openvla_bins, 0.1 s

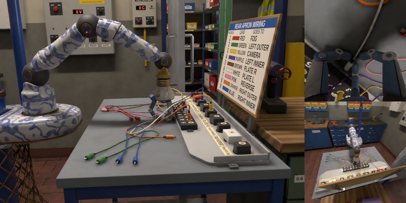R 51 78 1237, 2 97 23, -46 -19 87, 23, tips 0 -20 132, 17 10 132, -17 10 132. Base. Camera 1203, -3 -97 -22

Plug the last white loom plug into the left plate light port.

128 128 128 128 128 128 29 128 129 128 127 128 128 129 128 128 128 128 128
